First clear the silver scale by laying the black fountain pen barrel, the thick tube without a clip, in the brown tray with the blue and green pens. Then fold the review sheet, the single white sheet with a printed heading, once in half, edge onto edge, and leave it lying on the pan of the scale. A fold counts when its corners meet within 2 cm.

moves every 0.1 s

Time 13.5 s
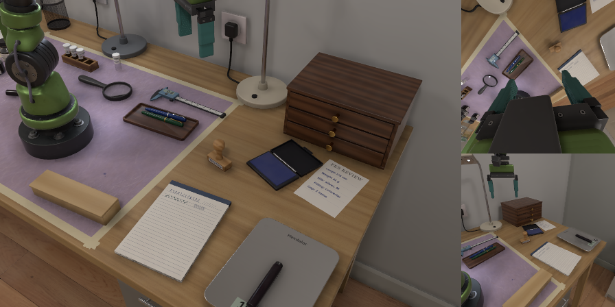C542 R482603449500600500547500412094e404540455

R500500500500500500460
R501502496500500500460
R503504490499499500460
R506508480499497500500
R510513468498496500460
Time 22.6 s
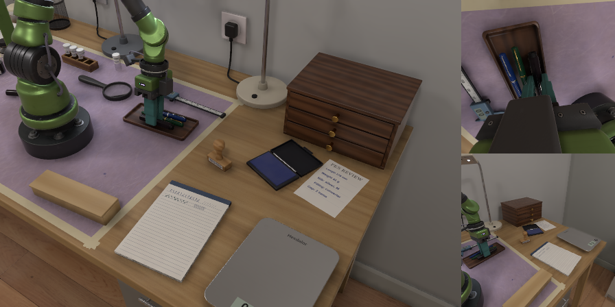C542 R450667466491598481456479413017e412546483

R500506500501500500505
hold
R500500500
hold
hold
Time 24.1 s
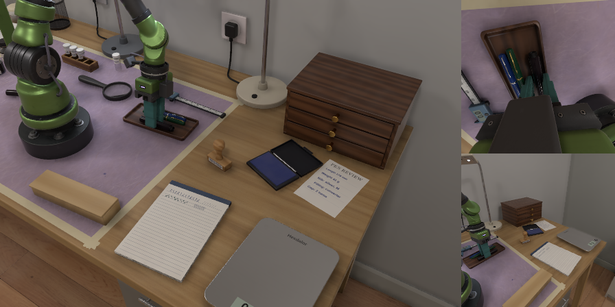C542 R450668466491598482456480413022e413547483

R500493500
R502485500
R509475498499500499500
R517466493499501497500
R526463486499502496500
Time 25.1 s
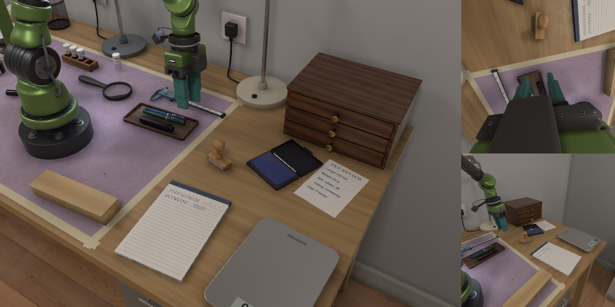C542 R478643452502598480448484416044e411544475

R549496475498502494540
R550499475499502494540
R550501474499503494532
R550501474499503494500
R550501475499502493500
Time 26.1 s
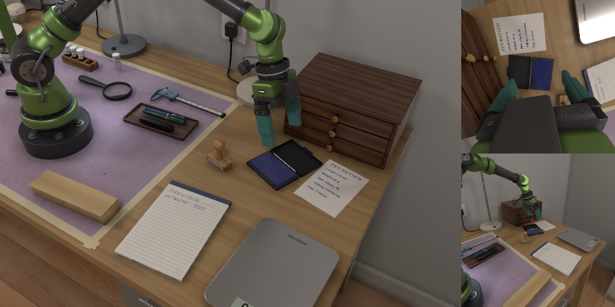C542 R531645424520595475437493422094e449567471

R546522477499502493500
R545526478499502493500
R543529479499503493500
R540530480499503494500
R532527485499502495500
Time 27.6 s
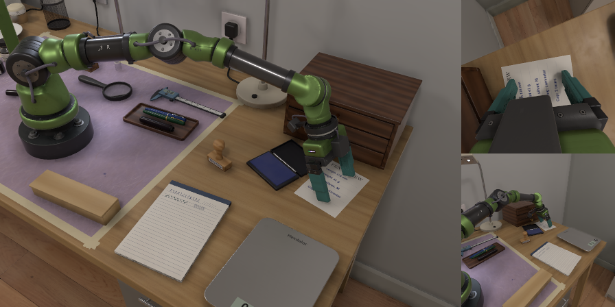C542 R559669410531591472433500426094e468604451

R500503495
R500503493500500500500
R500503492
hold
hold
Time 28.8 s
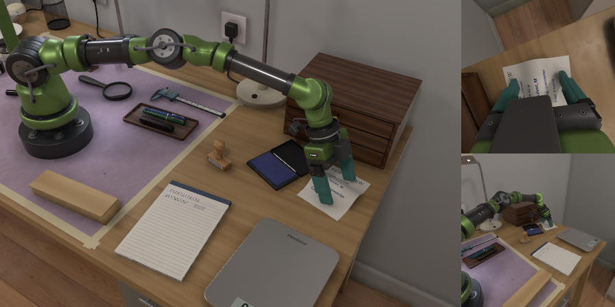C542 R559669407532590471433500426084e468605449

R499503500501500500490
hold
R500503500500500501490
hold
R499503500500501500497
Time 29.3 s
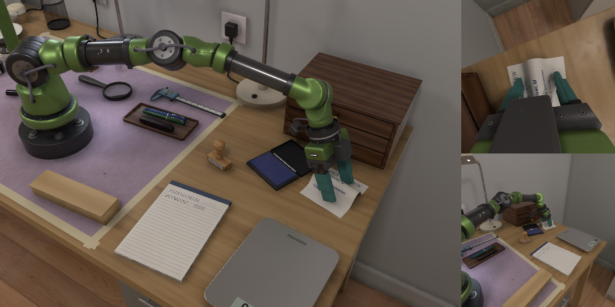C542 R559669407531591471433500426064e468606448

R499503500
hold
hold
R499503500501500500490
hold
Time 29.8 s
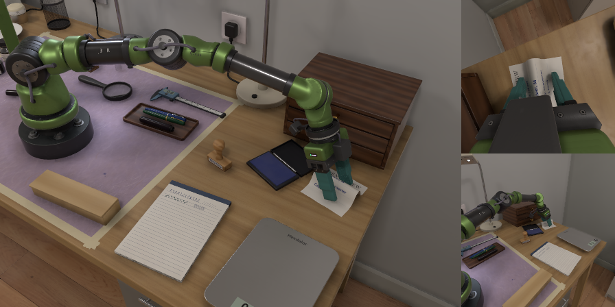C542 R559669407532590471433500426051e468605448

hold
R499503500500500501500
R499502500500500501497
R499500500
R500498500500500500494
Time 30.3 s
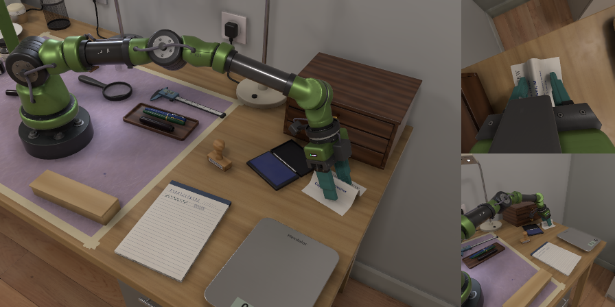C542 R559669407531591472433500426048e468606448

R500496500
R500493501500500500490
R500492501
R500491500500500500490
R500491499500500500490
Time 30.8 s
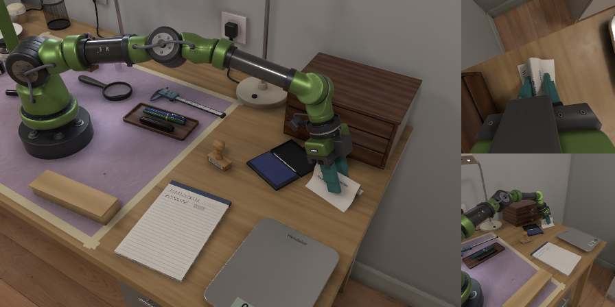C542 R559666407531591472433500426025e468604448

R500490499500500500490
R500489500500500500490
R500488500500500500490
R500486501
R500485500500500500494
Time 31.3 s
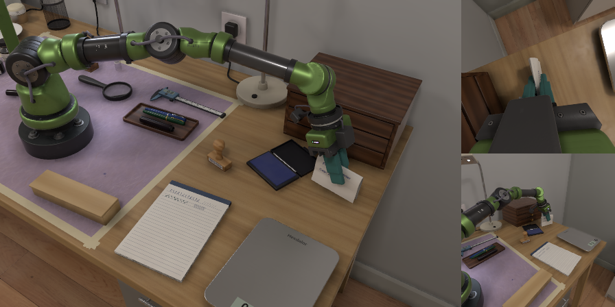C542 R559659407531591472433500426012e467601448

R500485500500500500494
R500490500500500500494
R500495500
R500499500
hold
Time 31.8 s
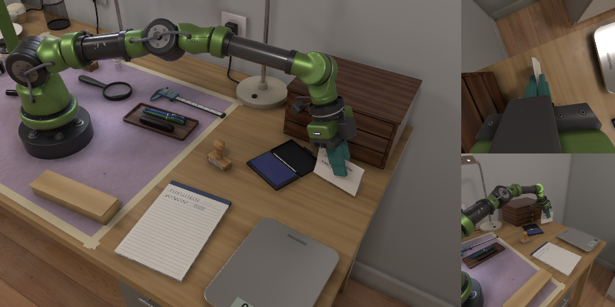C542 R559655407531591472433500426006e467600447

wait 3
R496499495498499501500
R492498487496498503500
R485496476493496505500
R477495465489495507500
R472493458486494509500
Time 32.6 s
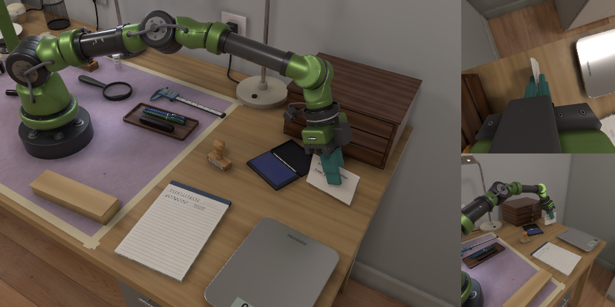C542 R553653398527589464437488423006e466595449

R470494454485493510500e497488505
R469497453485493510500
R469499454485493509500
R469502453485493510500
R469505453485493510500
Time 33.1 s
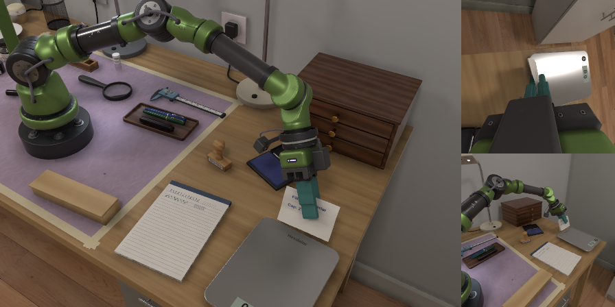C542 R536652373518580443453457423006e464590450

R470507454486493510500
R472509457486493509500
R478511469488495507500
R487513484491496505500
R497513499
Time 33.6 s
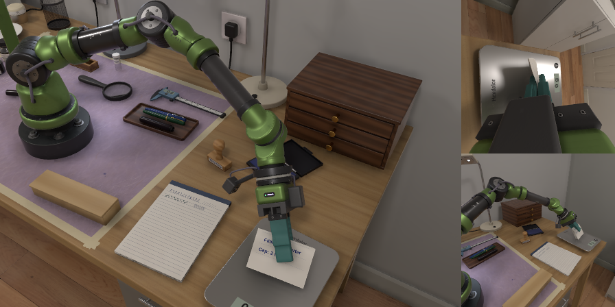C542 R524657354514568428469434431006e465592449

R502510506499500501524
R503506507
hold
hold
hold
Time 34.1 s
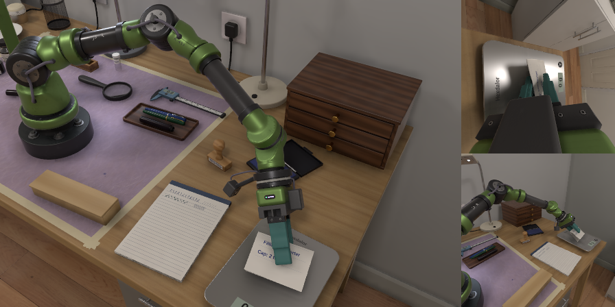C542 R524660356514568428469433432029e466595451

hold
hold
hold
hold
hold
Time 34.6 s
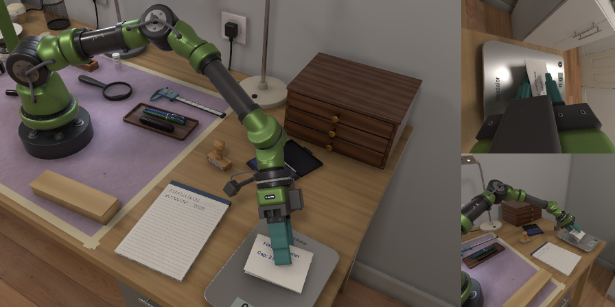C542 R524660356514568428469433432030e466595451

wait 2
R502500505
R505500512
R508500519
R510500522
R511500520502500499500
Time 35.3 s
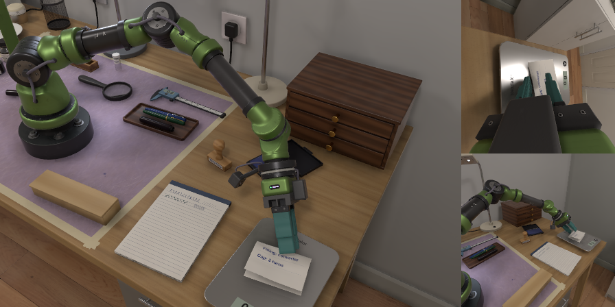C542 R527660363514568428469434432030e466595455

R510499516505500498470
R508499509510500497500
R506498503515500495500
R505497498517501494500
R505497497517501494500
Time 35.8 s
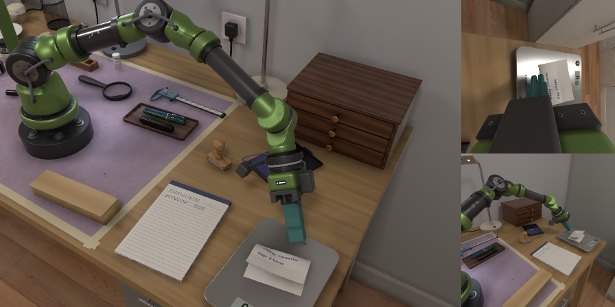C542 R531660367518578440465448422002e464589448

R505498497517500494500
R505497497518500494500
R504497496518501494500
R504497496517501494500
R504498496516500495500
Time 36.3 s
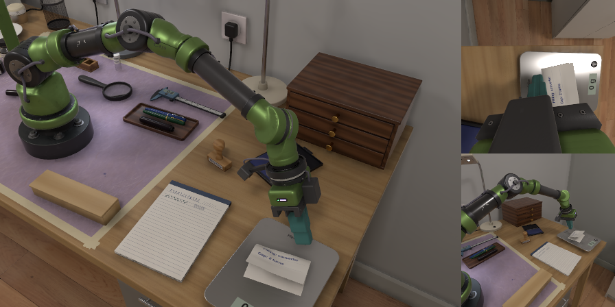C542 R534658366527591470460482410000e459588430

R504498497514500495500
R502499497510500496500
R501499499506500498500
R500500499503500499500
hold
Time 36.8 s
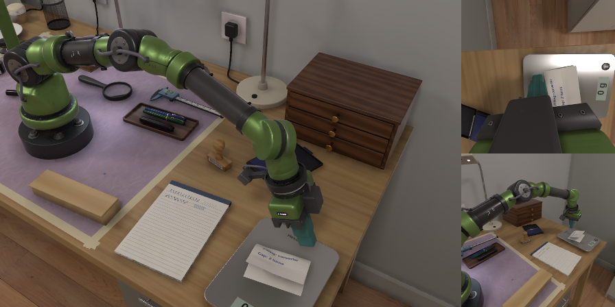C542 R535657364533593485459500409000e457591422

hold
hold
R498502495500499500500
R496505491500498500500
R495512489500497500500
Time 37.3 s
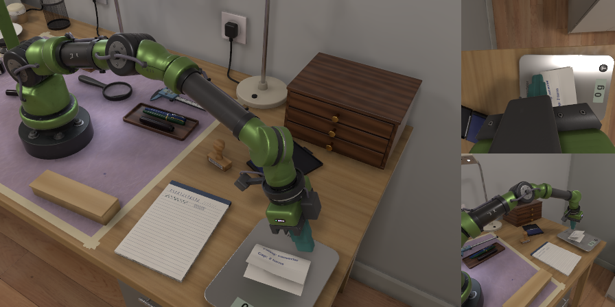C542 R534658362533593486461500408000e456592420

R496517490500497500500
R497517493
R500514498
R500508500
R499503500
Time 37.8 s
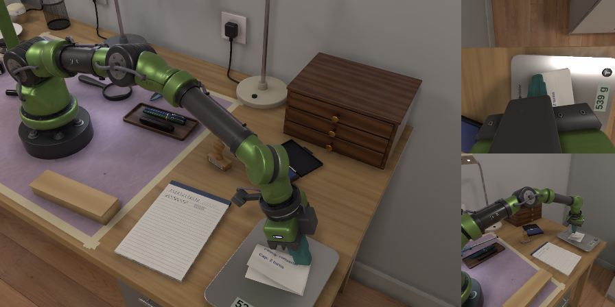C542 R533664360534593487463500407000e456596417

R499497501
R497490501
R487485505
R475487510
R472496512e490461517
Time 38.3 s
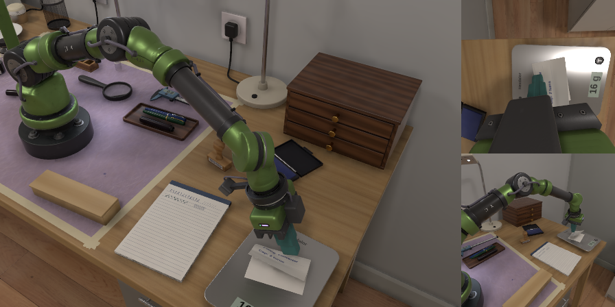C542 R526659362534593487463500407000e454585421

R475507510
R484514506
R494516503
R499512501
hold
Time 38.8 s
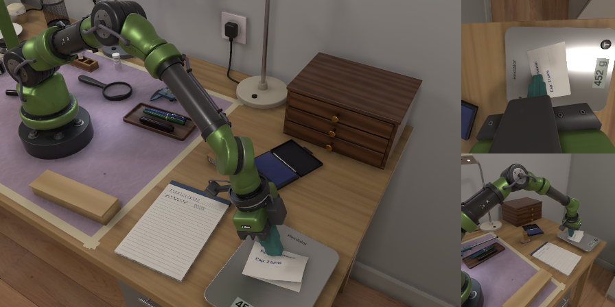C542 R521664365534593486463500407000e452579423

hold
hold
R499500500
R499493501501500501540
R501481502500500500540
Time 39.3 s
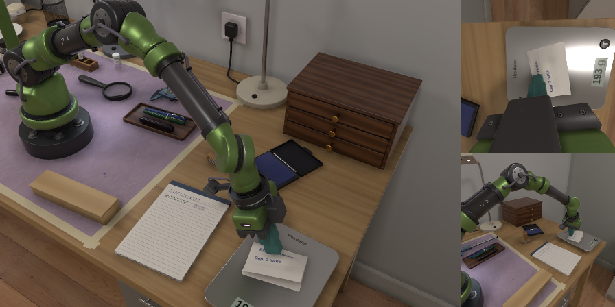C542 R520662365533593487463500407000e452579424

R504472503500500500540
R506469507500500500540
R508471509500500500540
R508478509500500500540
R505487506500500500535
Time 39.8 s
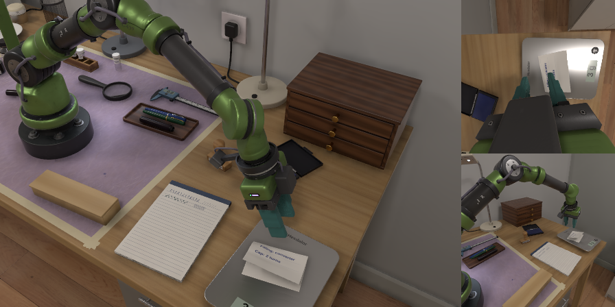C542 R524649369533593487463500407046e450574427

R502494502
hold
R500500500
hold
R499501500500500500460
R497505499500500500460
R494509499500499500460
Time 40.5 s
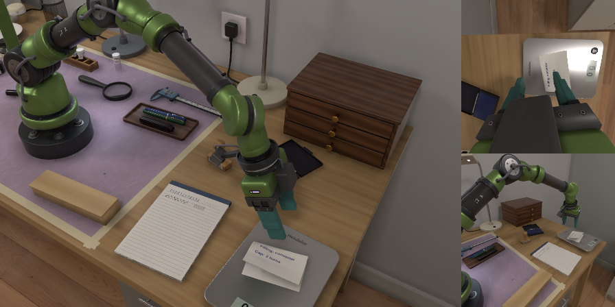C542 R524649369533593487463500407060e450574428

R492513498
R491515497500499500460
R490516498500498500469
R490516498
R492518498500499500500
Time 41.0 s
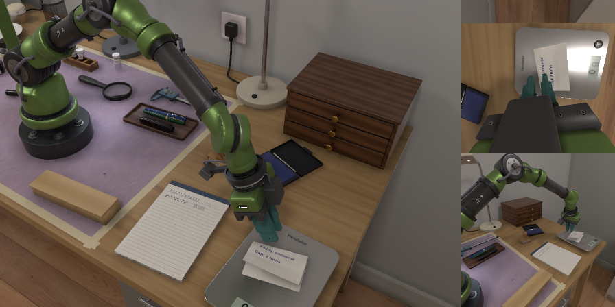C542 R519655368534593488465500406016e449573426

R494521499
R496521499
R498517499
R500510500
hold
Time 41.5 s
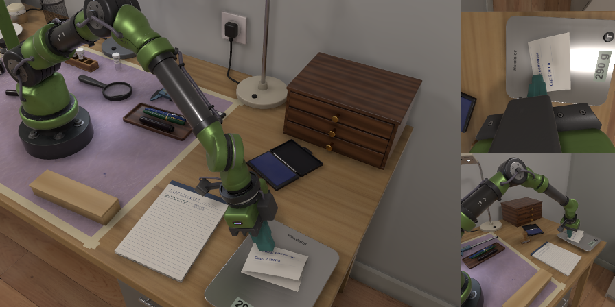C542 R517664367534593487466500406000e449575424

hold
hold
R500500501
R500493501501499501540
R502481502500499500540
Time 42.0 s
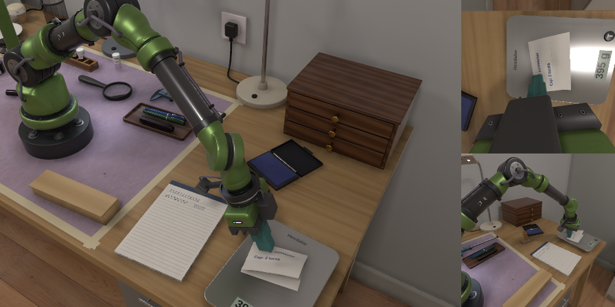C542 R517664367534593488466500406000e449575424

R504471503500500500540
R509469507500500500540
R512471508500500500540
R510478507500500500527
R506487505
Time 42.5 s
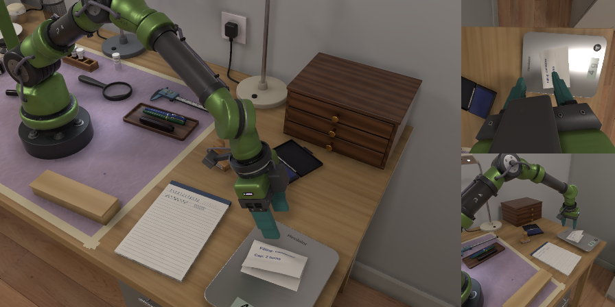C542 R521649370534593488467500406061e448571428

R503495502
hold
R500500500
hold
R500501499500500500460
R502504497500501500460
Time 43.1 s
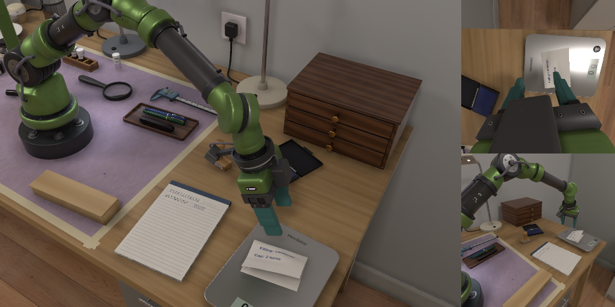C542 R522648371534593488467500406061e448571428

R505507495500501500460
R506510493500502500500
R507512492500502500460
R507513491500502500469
R507513491
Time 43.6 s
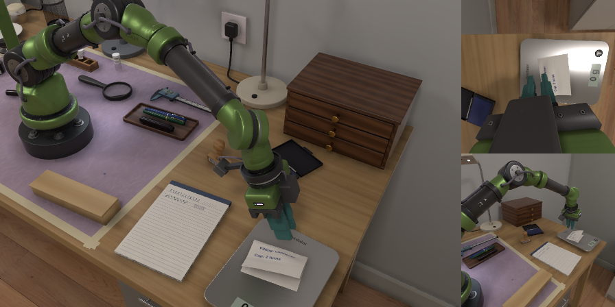C542 R526654367533594487464500407008e452578425

R507512491500501500500
R507513492500502500500
R506516493
R504519495
R502518497
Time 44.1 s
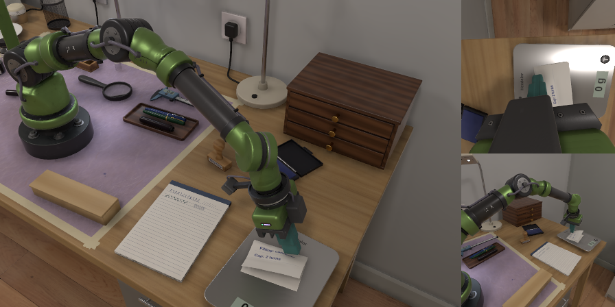C542 R528661363533594487462500408000e455586422

R501515499
R501509500
hold
R499504501
hold
